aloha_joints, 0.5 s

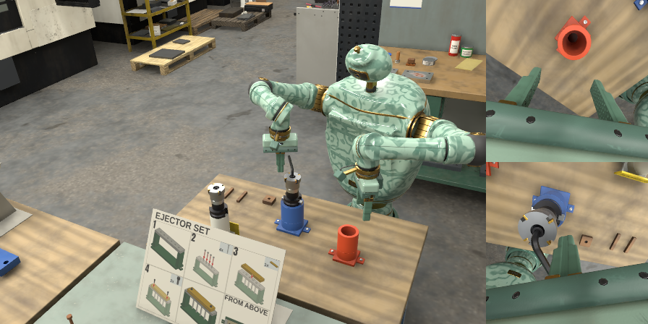R joints 123 15 -95 77 -110 119 -22, 533 -54 236, 0 0 -100, 70 -72 0, 0. L joints 130 48 -106 102 -108 111 -28, 497 247 199, 2 1 -100, -69 -72 -2, 74. Torso joints 260. Base. Camera 1471 815 1035, -57 -64 -52, -72 69 -6
[2.263, 0.838, -1.858, 1.788, -1.876, 1.933, -0.490, 0.67, 2.150, 0.260, -1.650, 1.341, -1.913, 2.072, -0.387, 0.00, 0.260, 0.000, 0.000, 0.000]

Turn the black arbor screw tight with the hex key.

[2.268, 0.838, -1.858, 1.786, -1.875, 1.938, -0.494, 0.67, 2.148, 0.120, -1.587, 1.368, -1.906, 2.070, -0.206, 0.00, 0.259, 0.000, 0.000, 0.000]
